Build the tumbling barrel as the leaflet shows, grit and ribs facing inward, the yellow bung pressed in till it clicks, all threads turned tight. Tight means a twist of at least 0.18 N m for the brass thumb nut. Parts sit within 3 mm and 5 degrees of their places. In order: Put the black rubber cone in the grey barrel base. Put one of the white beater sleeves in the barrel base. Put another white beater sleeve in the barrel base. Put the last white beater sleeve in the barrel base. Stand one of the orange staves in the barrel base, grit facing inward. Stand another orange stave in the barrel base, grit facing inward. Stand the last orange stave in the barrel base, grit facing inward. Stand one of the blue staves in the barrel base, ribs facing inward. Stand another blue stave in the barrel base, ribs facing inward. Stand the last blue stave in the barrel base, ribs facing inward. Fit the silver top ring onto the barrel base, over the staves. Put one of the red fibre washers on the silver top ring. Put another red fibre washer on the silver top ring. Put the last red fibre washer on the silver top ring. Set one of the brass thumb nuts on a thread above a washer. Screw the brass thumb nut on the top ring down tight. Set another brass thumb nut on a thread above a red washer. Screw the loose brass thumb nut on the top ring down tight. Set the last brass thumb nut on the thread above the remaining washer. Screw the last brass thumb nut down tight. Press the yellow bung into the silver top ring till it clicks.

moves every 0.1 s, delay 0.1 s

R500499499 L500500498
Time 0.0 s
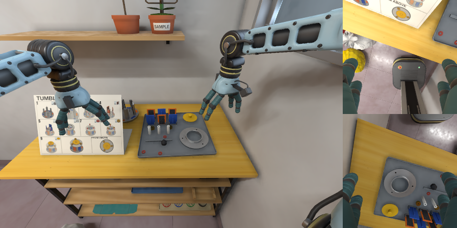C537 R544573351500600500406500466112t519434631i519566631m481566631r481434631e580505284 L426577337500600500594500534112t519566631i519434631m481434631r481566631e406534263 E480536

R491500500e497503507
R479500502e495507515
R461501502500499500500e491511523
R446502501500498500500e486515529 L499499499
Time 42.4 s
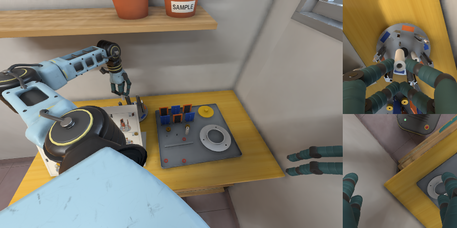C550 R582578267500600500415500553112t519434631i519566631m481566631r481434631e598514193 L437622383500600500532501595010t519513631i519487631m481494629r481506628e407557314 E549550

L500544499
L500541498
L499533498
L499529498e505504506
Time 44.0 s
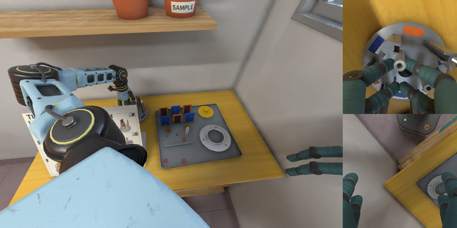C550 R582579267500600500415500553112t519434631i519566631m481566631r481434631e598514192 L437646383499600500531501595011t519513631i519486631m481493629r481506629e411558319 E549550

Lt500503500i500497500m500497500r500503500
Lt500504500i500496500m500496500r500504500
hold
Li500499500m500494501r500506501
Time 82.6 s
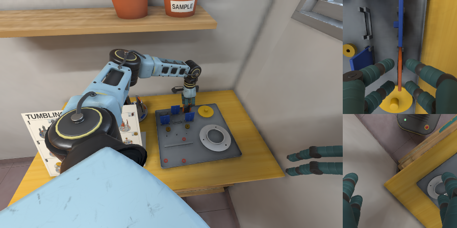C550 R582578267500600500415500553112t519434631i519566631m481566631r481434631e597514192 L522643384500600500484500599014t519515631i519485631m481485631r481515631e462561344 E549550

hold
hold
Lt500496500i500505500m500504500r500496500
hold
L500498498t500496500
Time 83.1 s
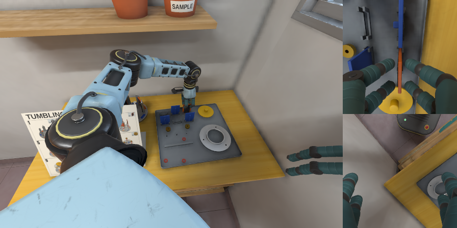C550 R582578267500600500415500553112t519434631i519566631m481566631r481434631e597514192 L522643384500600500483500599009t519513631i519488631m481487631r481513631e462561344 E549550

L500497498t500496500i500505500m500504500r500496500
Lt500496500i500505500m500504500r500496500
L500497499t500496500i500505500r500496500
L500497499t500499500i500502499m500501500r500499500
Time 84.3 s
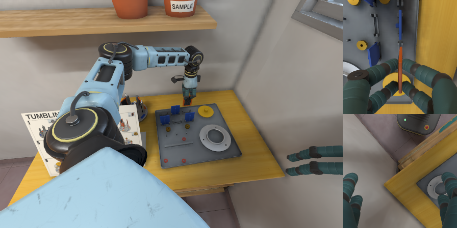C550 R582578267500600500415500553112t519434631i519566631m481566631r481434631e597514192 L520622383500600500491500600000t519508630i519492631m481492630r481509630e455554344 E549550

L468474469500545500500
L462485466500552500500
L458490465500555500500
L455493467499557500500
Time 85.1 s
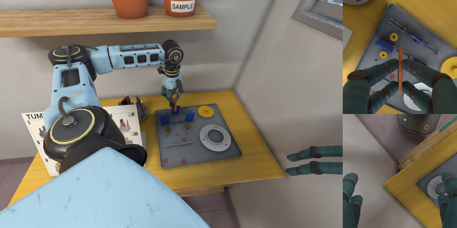C550 R582578267500600500415500553112t519434631i519566631m481566631r481434631e597514192 L496613366501600501584499555000t519508630i519492631m481492630r481509630e426554333 E549550

L447496482500557500500
Re501500501 L446496486500557501500e462506464
L446497490500557501500
L446497495500557501500
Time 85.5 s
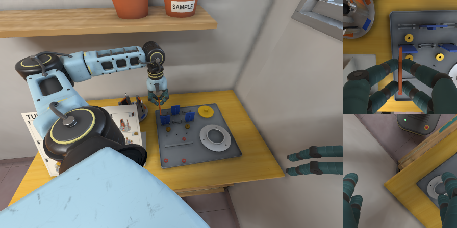C550 R582578267500600500415500553112t519434631i519566631m481566631r481434631e598514193 L480613362501600501600499498000t519508630i519492631m481492630r481509630e414556322 E549550

L446498499500557500500
L446498503500557500500e477506466
L446498507500557500500
L447499510500557501500
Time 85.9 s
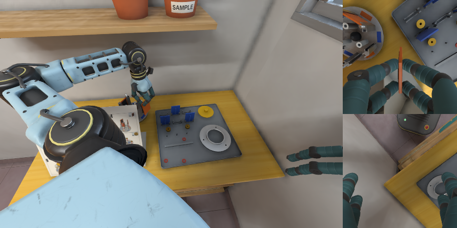C550 R582579267500600500415500553112t519434631i519566631m481566631r481434631e598514193 L464613362502600500582499442000t519508630i519492631m481492630r481509630e406558311 E549550

L448500513501557501500
L449501516501556500500e492502484
L452502517501553500500e493502486
L460504515501546500500e497502493
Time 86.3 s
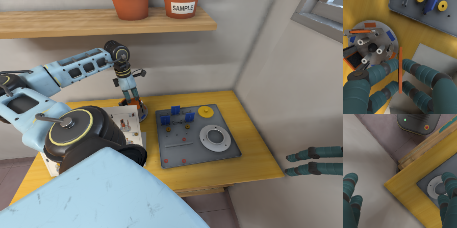C550 R582579267500600500415500553112t519434631i519566631m481566631r481434631e598514193 L449613367502600500536499407000t519508630i519492631m481492630r481509630e403558305 E549550

L470505512501536501500e498500496
L481504508501523501500
hold
hold
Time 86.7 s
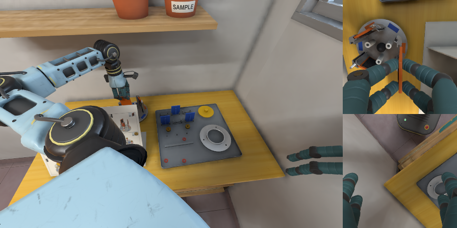C550 R582578267500600500415500553112t519434631i519566631m481566631r481434631e598514192 L441614370501600500506500400000t519508630i519492631m481492630r481509630e402557304 E549550

L499500499500502500500
hold
hold
hold
L501505499502501501500
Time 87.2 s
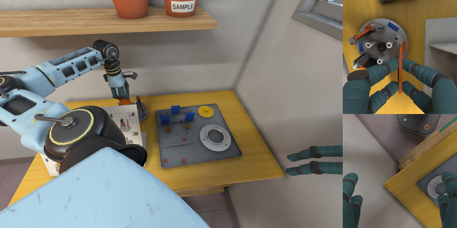C550 R582578267500600500415500553112t519434631i519566631m481566631r481434631e598514193 L441614371501600500504500400000t519508630i519492631m481492630r481509630e402557304 E549550

L502510499
L502514499503502501500
L501514499
L500510499
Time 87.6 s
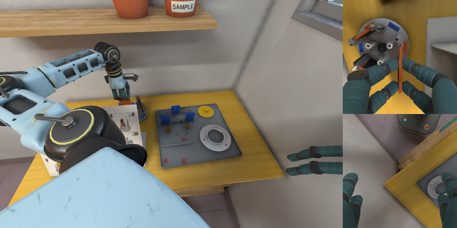C550 R582578267500600500415500553112t519434631i519566631m481566631r481434631e598514193 L441617371500600502503502400000t519508630i519492631m481492630r481509630e402557304 E549550

hold
hold
hold
L500499498
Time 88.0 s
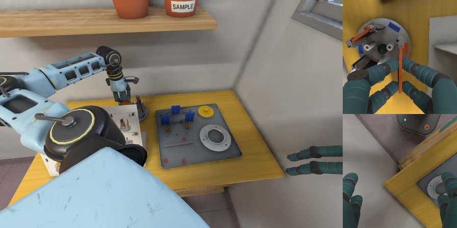C550 R582578267500600500415500553112t519434631i519566631m481566631r481434631e598514193 L441620371500600502502502400000t519508630i519492631m481492630r481509630e402557304 E549550

hold
Lm500516492r500482490
L500500499
L500501499500500501500
L500503499
L500504498
L500504498
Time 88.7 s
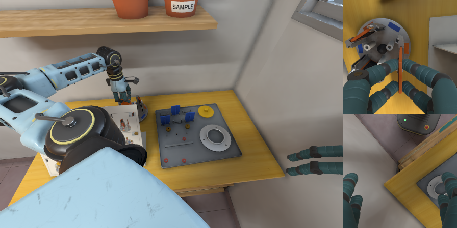C550 R582578267500600500415500553112t519434631i519566631m481566631r481434631e598514193 L441620371500600502502502400000t519508630i519492631m481492630r481509630e402557304 E549550

L500504498
hold
hold
hold
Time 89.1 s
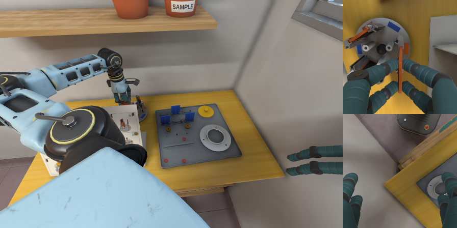C550 R582578267500600500415500553112t519434631i519566631m481566631r481434631e598514193 L441622371499600502502502400000t519508630i519492631m481492630r481509630e402557304 E549550

hold
L500510499
L500521499e502505503
L500532499
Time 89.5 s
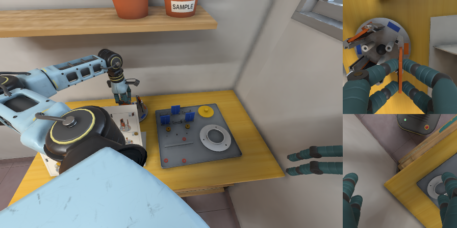C550 R582578267500600500415500553112t519434631i519566631m481566631r481434631e598514193 L441624371499600502502502400000t519508630i519492631m481492630r481509630e402557305 E549550

L500535499
L500533498
L499526498
L499517498
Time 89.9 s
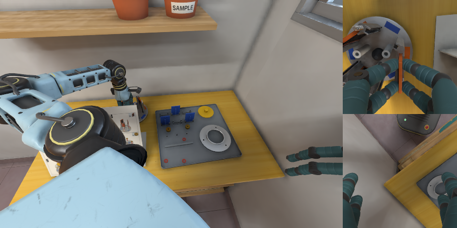C550 R582579267500600500415500553112t519434631i519566631m481566631r481434631e598514193 L441635371499600502502502400000t519508630i519492631m481492630r481509630e403559306 E549550

hold
hold
hold
hold
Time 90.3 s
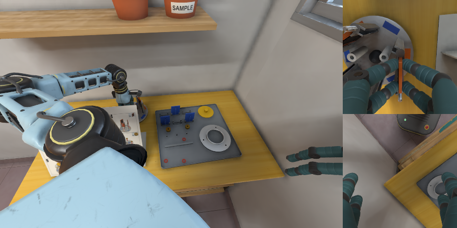C550 R582579267500600500415500553112t519434631i519566631m481566631r481434631e598514193 L441638371499600502502502400002t519509630i519491631m481491630r481509630e403559307 E549550

Lt500492497i500514493m500512494r500487494
Lt500497499i500505498m500504498r500495498
Lt500501500i500499500m500499500r500501500
Lt500503500i500497500m500497500r500503500
Lt500504500i500496500m500496500r500504500
hold
Li500496500
Lt500502500m500498500r500502500
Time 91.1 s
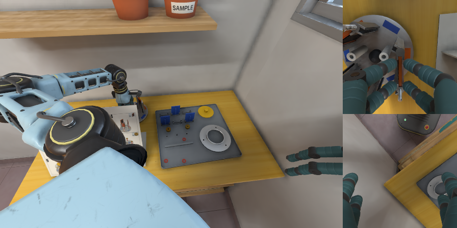C550 R582579267500600500415500553112t519434631i519566631m481566631r481434631e598514193 L441638371499600502502502400010t519513630i519487631m481487630r481513630e404559307 E549550

hold
Lm500498501r500502501
Lt500501501i500499500
hold
hold
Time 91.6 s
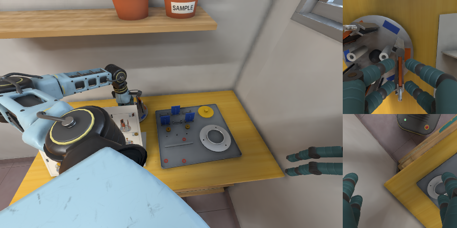C550 R582579267500600500415500553112t519434631i519566631m481566631r481434631e598514193 L441638371499600502502502400014t519515631i519485631m481485631r481515631e404559307 E549550

hold
hold
hold
hold
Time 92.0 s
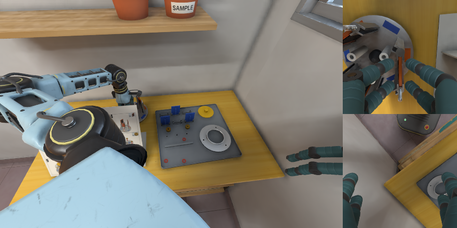C550 R582579267500600500415500553112t519434631i519566631m481566631r481434631e598514193 L441638371499600502502502400015t519515631i519484631m481485631r481516631e404559307 E549550

L500488498
L503477498
L518473496500498500500e501500502
L537477493499497500500e505501510
L556487490499495500500e513502523
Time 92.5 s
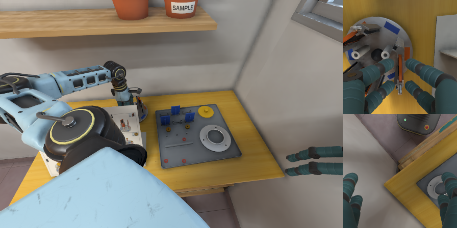C550 R582579267500600500415500553112t519434631i519566631m481566631r481434631e598514193 L443632370500600502503502400015t519515631i519484631m481485631r481516631e404558307 E549550

L569495488499494500500
L576503486499494500500
L578506486499494499500
L577508485499494499500
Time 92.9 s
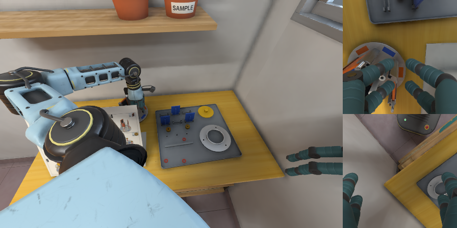C550 R582579267500600500415500553112t519434631i519566631m481566631r481434631e598514193 L464631367499600501509501400015t519515631i519484631m481485631r481516631e410558318 E549550

L573508485499494499500
L562508487499495499500
L548507490499496499500
L530504493
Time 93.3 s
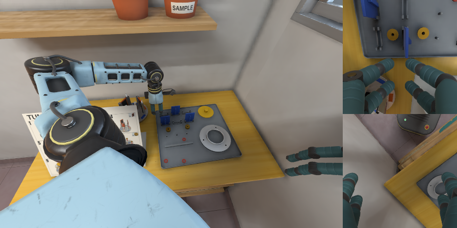C550 R582579267500600500415500553112t519434631i519566631m481566631r481434631e598514193 L485633364499600500514500401015t519515631i519484631m481485631r481516631e422556330 E549550

hold
hold
hold
hold
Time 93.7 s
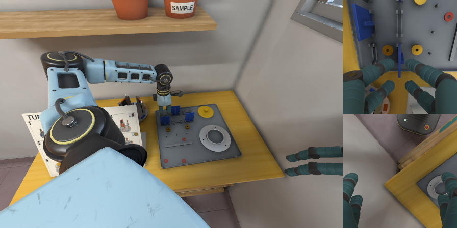C550 R582579267500600500415500553112t519434631i519566631m481566631r481434631e598514192 L490634363500600499516500401015t519515631i519484631m481485631r481516631e424556332 E549550

hold
L501507499501500500500
L501515500
L500520500
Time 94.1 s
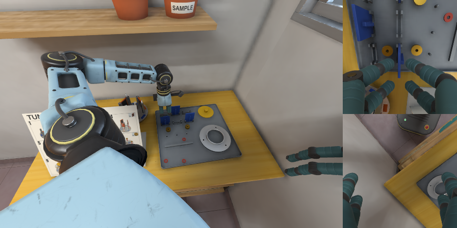C550 R582579267500600500415500553112t519434631i519566631m481566631r481434631e598514193 L491635363500600500516500401015t519515631i519484631m481485631r481516631e425556332 E549550

L500521500
L500519499
L500516499
L500510498
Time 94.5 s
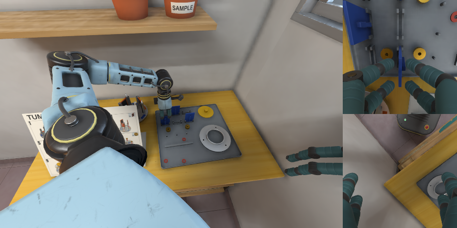C550 R582579267500600500415500553112t519434631i519566631m481566631r481434631e598514192 L491642363500600500516500401015t519515631i519484631m481485631r481516631e427557334 E549550

hold
hold
hold
hold
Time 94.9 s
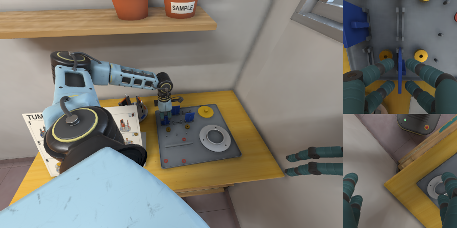C550 R582579267500600500415500553112t519434631i519566631m481566631r481434631e598514193 L491644363500600500516500401015t519515631i519484631m481485631r481516631e427557334 E549550

Lt500494500i500505500m500505500r500494500
hold
L500498499t500494500i500505500m500506500r500494500
Lt500494500i500505500m500506500r500494500
L500497499t500494500i500505500m500506500r500494500
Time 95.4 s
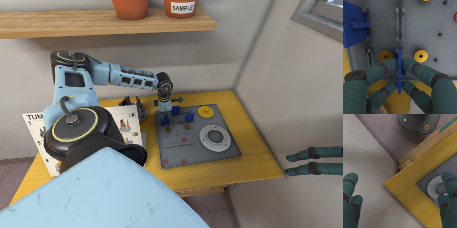C550 R582579267500600500415500553112t519434631i519566631m481566631r481434631e598514192 L491644363500600500516500401003t519509632i519489631m481490632r481509632e427557334 E549550

Lt500498499i500502499m500502499r500498499
L500497499t500494496i500509495m500510495r500491495
L500495499t500490494i500517491m500517491r500484491
L500487499t500487493i500520489m500520489r500481489
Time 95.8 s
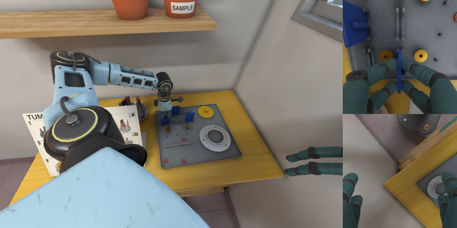C550 R582579267500600500415500553112t519434631i519566631m481566631r481434631e598514192 L491643363500600500516500401000t519507631i519491631m481491631r481508631e427557334 E549550

L498478499500498500500i500519491r500482490
L488470501500488500500
L475466504500475500500
L462466507500463500500e470504474
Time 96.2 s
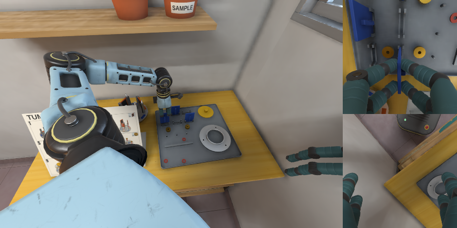C550 R582579267500600500415500553112t519434631i519566631m481566631r481434631e598514192 L488636364500600500525500403000t519507631i519491631m481492631r481507631e423556331 E549550

L452467509500455500500
L447470510500451500500
L444472511500449500500
L442473512500448501500
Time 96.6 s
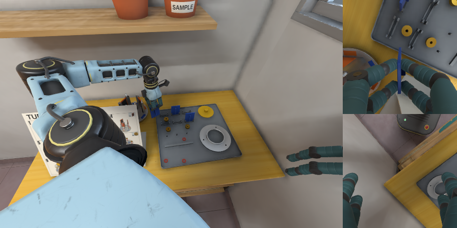C550 R582578267500600500415500553112t519434631i519566631m481566631r481434631e598514192 L473626367501600500567500426000t519507631i519491631m481492631r481507631e413557321 E549550

L441474513500447501500e479505472
L441475513500447501500e482505474
L440476513500447501500e485507476
L440478512500448501500e487505478
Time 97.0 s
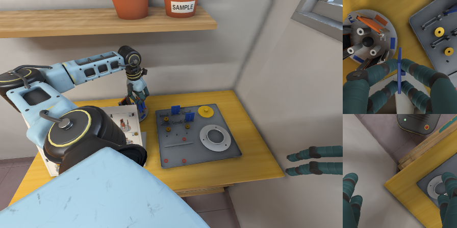C550 R582578267500600500415500553112t519434631i519566631m481566631r481434631e598514193 L456618371500600500596500473000t519507631i519491631m481492631r481507631e407559312 E549550

L439480512500448501500e490504482
L440484512500449500500e492502485
L442489512500451500500e494503488
L453498510500459501500
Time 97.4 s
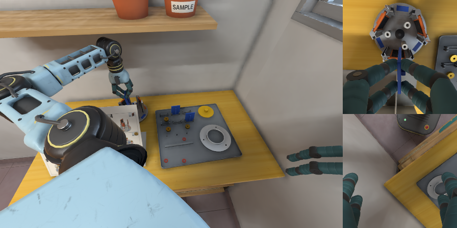C550 R582578267500600500415500553112t519434631i519566631m481566631r481434631e598514193 L437613375501600500597499526000t519507631i519491631m481492631r481507631e404560307 E549550

L466505507500468501500
L480507504500479501500
hold
hold
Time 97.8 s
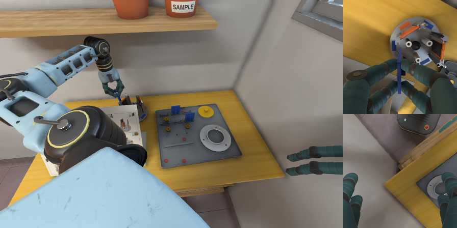C550 R582578267500600500415500553112t519434631i519566631m481566631r481434631e598514192 L429614378500600500585500552000t519507631i519491631m481492631r481507631e403560305 E549550

hold
L499499498
hold
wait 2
L500505499500501501500
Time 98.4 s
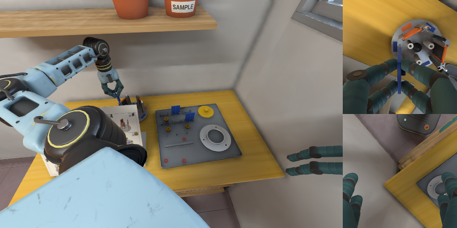C550 R582578267500600500415500553112t519434631i519566631m481566631r481434631e598514193 L428614378500600500585500553000t519507631i519491631m481492631r481507631e403560305 E549550

L500511499499502501500
L500515499
L500514499499502501500
L500510499
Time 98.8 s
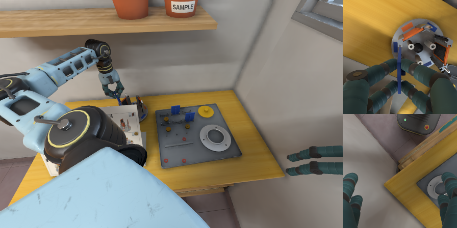C550 R582578267500600500415500553112t519434631i519566631m481566631r481434631e598514193 L428618378499600499585502552000t519507631i519491631m481492631r481507631e403560306 E549550

hold
Lt500489495i500519490
hold
hold
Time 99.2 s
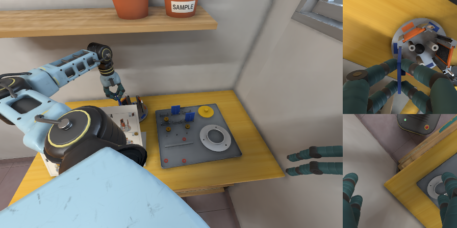C550 R582578267500600500415500553112t519434631i519566631m481566631r481434631e598514192 L429620378498600498586502551000t519507631i519491631m481492631r481507631e404560307 E549550

hold
L499500499
L499502499
L499503499
L500504499
L500504499
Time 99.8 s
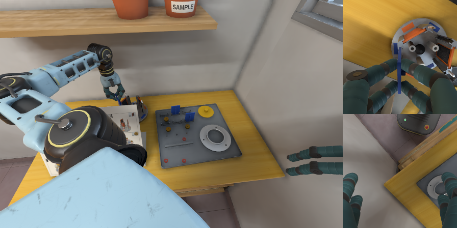C550 R582578267500600500415500553112t519434631i519566631m481566631r481434631e598514192 L428621378498600498586502551000t519507631i519491631m481492631r481507631e404560307 E549550

L500503499
L500502498
hold
hold
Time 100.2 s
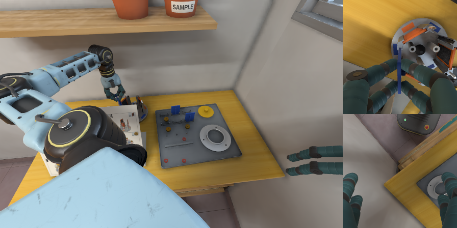C550 R582578267500600500415500553112t519434631i519566631m481566631r481434631e598514193 L428622378498600498586502551000t519507631i519491631m481492631r481507631e404560307 E549550

hold
hold
L500510499e501503501
L500521499e502506502
L500531499
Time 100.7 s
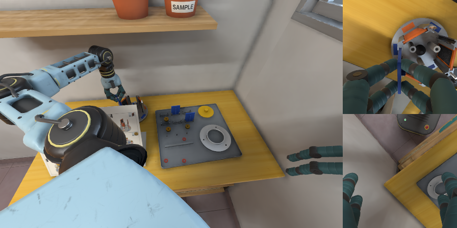C550 R582578267500600500415500553112t519434631i519566631m481566631r481434631e598514193 L428625378498600498586502551000t519507631i519491631m481492631r481507631e404561307 E549550

L500534499
L500532498
L500526498
L499517498
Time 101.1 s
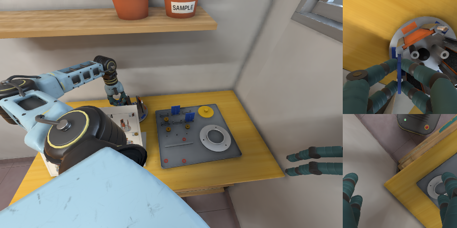C550 R582579267500600500415500553112t519434631i519566631m481566631r481434631e598514192 L428635378498600498586502551000t519507631i519491631m481492631r481507631e405562308 E549550

hold
hold
hold
L500500499
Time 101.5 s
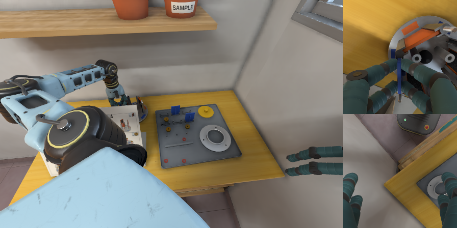C550 R582579267500600500415500553112t519434631i519566631m481566631r481434631e598514193 L428637378498600498586502551000t519507631i519491631m481492631r481507631e405562309 E549550

hold
Lt500492496i500514493m500515492r500487493
Lt500497499i500505498m500505498r500495498
Lt500501500i500499500m500499500r500501500
Lt500503500i500497500m500497500r500503500
Lt500505500i500495500m500495500r500505500
Lt500508500i500493500m500494500r500507500
Lt500506500i500496500r500505500
